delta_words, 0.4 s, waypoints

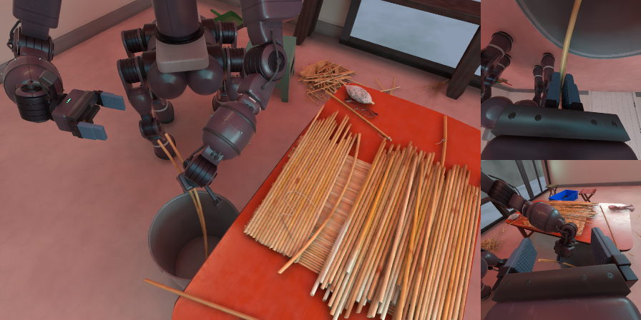R -299 454 479, 99 10 -14, -13 -5 -99, 94. L -149 748 497, -29 87 40, -82 -1 -57, 8. Camera 767, 0 79 61, 100 -1 0

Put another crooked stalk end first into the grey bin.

R right 0 L down 6 near 5 ccw 1 close 8
